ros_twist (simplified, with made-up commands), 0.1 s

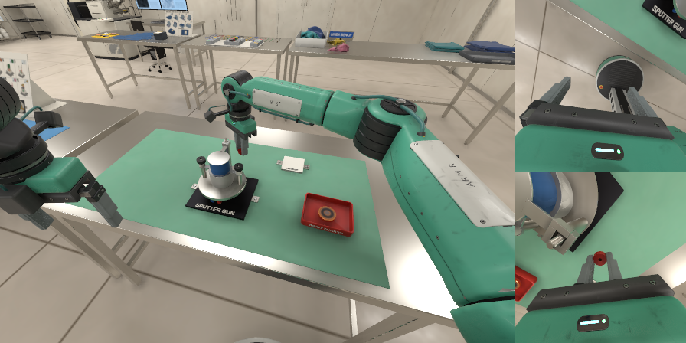R 696 34 94, -1 0 -100, 82 58 0, 24. L 347 299 207, 0 0 -100, 0 -100 0, 110. Camera 138 -1 503, 74 -2 -68, -3 -100 0

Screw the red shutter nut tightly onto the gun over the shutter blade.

right_twist: {linear: {x: -0.063, y: 0.046, z: 0.216}, angular: {x: 0.01, y: -0.06, z: 1.94}}
right_gripper: {position: 0.000}
left_twist: {linear: {x: 0.000, y: 0.000, z: 0.000}, angular: {x: 0.00, y: 0.00, z: 0.00}}
left_gripper: {position: 0.110}
